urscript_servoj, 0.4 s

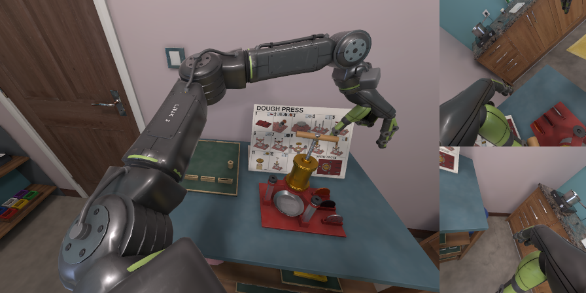R joints 61 69 -34 127 -110 95 -133, 423 -296 251, 0 0 -100, 100 0 0, 96, tips 15 -12 123, 21 106 124, 4 106 125, -13 107 122, -28 104 102. L joints 115 35 -100 76 116 -63 -13, 572 116 322, 0 0 -100, -61 79 0, 96, tips 15 8 123, 23 -104 125, 6 -106 125, -10 -41 66, -22 -39 59. Torso joints 412. Base. Head 51 38. Camera 78 66 573, 50 61 -62, 77 -63 0
servoj([1.0605, 1.2004, -0.5890, 2.2247, -1.9272, 1.6615, -2.3230]) # right
rq_move(0) # right
set_thumb([0.015, -0.012, 0.123]) # right
set_index([0.021, 0.106, 0.124]) # right
set_middle([0.004, 0.106, 0.125]) # right
set_ring([-0.013, 0.107, 0.122]) # right
set_little([-0.028, 0.104, 0.102]) # right
servoj([2.0095, 0.6048, -1.7379, 1.3284, 2.0258, -1.1059, -0.2186]) # left
rq_move(0) # left
set_thumb([0.015, 0.008, 0.123]) # left
set_index([0.023, -0.104, 0.125]) # left
set_middle([0.006, -0.106, 0.125]) # left
set_ring([-0.010, -0.041, 0.066]) # left
set_little([-0.022, -0.039, 0.059]) # left
set_torso([0.412])
set_base([0.000, 0.000, 0.0000])
set_head([0.8864, 0.6647])

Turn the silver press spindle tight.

servoj([1.0618, 1.2006, -0.5884, 2.2263, -1.9262, 1.6632, -2.3219]) # right
servoj([2.0842, 0.6984, -1.7709, 1.5904, 1.9824, -1.0528, -0.0447]) # left
set_thumb([0.019, 0.008, 0.123]) # left
set_index([0.023, -0.106, 0.125]) # left
set_base([0.000, 0.000, -0.0001])
